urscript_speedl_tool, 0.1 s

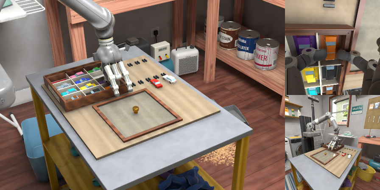R -157 860 1496, 8 99 -13, 49 -15 -86, 21, tips 0 -24 157, 30 105 171, 0 20 160, -30 105 171. Base. Camera 914, -2 52 85, 100 4 0

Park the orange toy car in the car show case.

speedl(in_tool([0.003, 0.014, -0.077, 0.00, 0.00, 0.00]), a=5)
rq_move(211)
set_thumb([0.000, -0.016, 0.001])
set_index([0.000, 0.000, 0.000])
set_middle([0.000, 0.010, 0.002])
set_ring([0.000, 0.000, 0.000])
set_base([0.000, 0.000, 0.00])
